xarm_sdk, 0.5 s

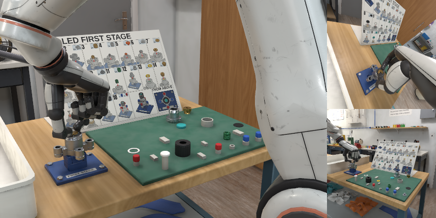R 620 47 90, 1 0 -100, 50 -87 0, 5, tips 25 47 155, 25 84 157, 9 63 96, -14 59 85, -30 57 77. Base. Camera -97 340 406, 75 -57 -32, -61 -79 0
arm.set_servo_cartesian([620.3, 47.1, 89.9, 179.9, -0.7, 29.8])
arm.set_gripper_position(30)
arm.move_thumb(24.9, 47.1, 154.8)
arm.move_index(25.5, 83.8, 156.6)
arm.move_middle(9.0, 62.6, 95.7)
arm.move_ring(-14.0, 58.9, 85.1)
arm.move_little(-30.3, 57.4, 77.1)
base.move(0.0, 0.0, 0.0)

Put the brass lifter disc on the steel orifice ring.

arm.set_servo_cartesian([620.2, 47.1, 89.6, 179.9, -0.7, 29.8])
arm.set_gripper_position(74)
arm.move_thumb(24.8, 42.2, 154.8)
arm.move_index(24.5, 90.9, 156.4)
arm.move_middle(8.9, 62.7, 97.4)
arm.move_ring(-14.1, 58.9, 86.5)
arm.move_little(-30.0, 56.9, 78.1)
base.move(-0.1, -0.2, 0.0)
